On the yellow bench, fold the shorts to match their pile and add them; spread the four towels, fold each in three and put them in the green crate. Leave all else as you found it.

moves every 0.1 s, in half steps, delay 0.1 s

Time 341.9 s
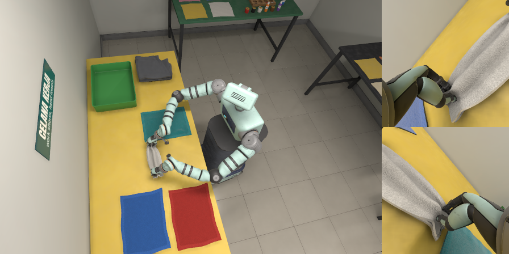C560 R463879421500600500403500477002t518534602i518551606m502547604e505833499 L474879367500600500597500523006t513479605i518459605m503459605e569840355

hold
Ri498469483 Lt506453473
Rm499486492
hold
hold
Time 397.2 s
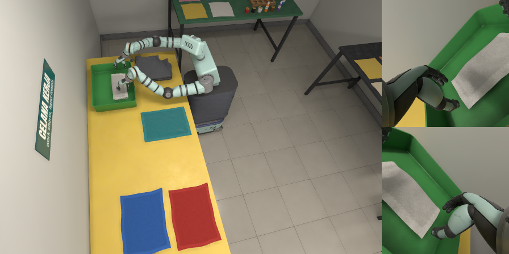C560 R387854581498600500403498474047t513510604i518569605m503570605e453835644 L401854527498600499596502526046t513488605i518431605m503428605e487848517

R541474501502500498500t500504500i500497500m500498500 L541476503t502473494i499518497m500510498
R525484502t500496500i500503500m500499500 L527486502500500498500t500495500i500504500m500503500
R510494500500500498500t499491501 Lt499510501i500495501m500499501
hold
Li500494500
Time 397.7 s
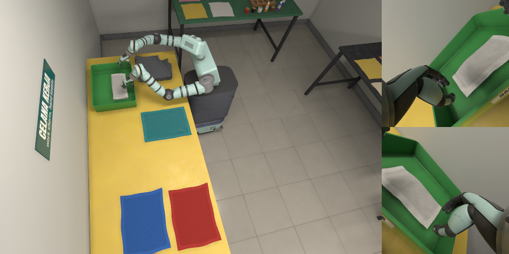C560 R395849582499600500403499474040t513514604i518566605m503567605e453831648 L409849528499600500597501526029t513479604i517438605m503435605e487851516

Rt500499500 Lt500504500
hold
L504496501
L505496503
hold
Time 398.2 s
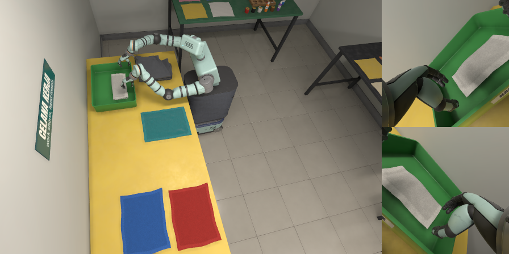C560 R395849582500600500403500474043t513511605i518568605m503567605e453831648 L409849528500600500597500526044t512489604i518432605m503433606e487851516

hold
R503496504
R498494514500498500500 L504496499
R495494529
R488492549500496500500
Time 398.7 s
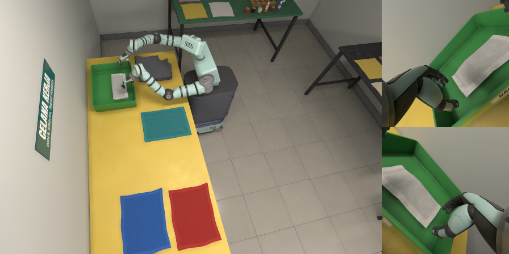C560 R394849584500600500404500474043t513511605i518568605m503567605e453832649 L409849528500600500597500526044t512489604i518432605m503433606e487851517

R482492564500494500500
R481492570500494500500
R479494568500494500500
R479494566500494500500
R479496568500494500500
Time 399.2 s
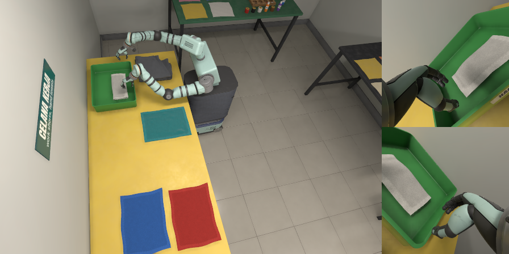C560 R388848601500600500405500468043t513511605i518568605m503567605e454833660 L409849528500600500597500526044t512489604i518432605m503433606e487851516

R477496569500494502500
R477498567498492502500
R477502567499490504500
R476506565499490506500
R476512565497490507500
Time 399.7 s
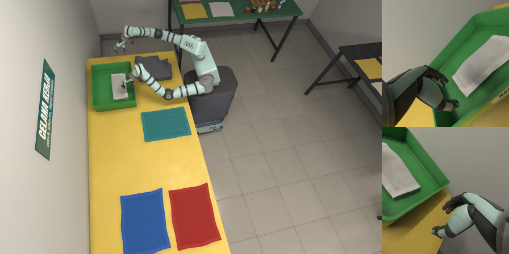C560 R380849620498600499408497461044t513511605i518568605m503567605e456835670 L409849528500600500597500526044t512489604i518432605m503433606e487851516

R478514561497490509500
R482514550499492506500
R487510533499496504500
R494504515498498502500
hold
